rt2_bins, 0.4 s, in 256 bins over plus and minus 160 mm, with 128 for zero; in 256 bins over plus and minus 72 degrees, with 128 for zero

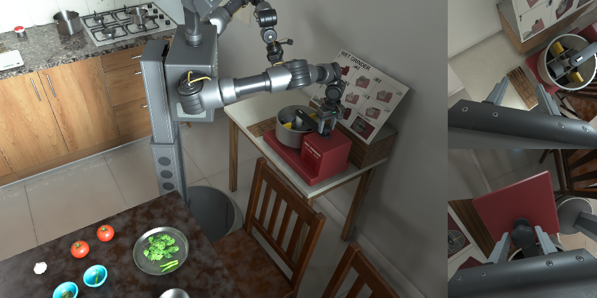R 634 -61 251, 0 0 -100, -90 -44 0, 51. L 457 306 325, 41 -10 -91, -23 -97 0, 56. Base. Camera 239 -1383 1314, -4 74 -67, 100 5 -1

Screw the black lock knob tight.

0 128 128 128 128 128 212 136 128 128 128 128 128 128 124 128 128 128
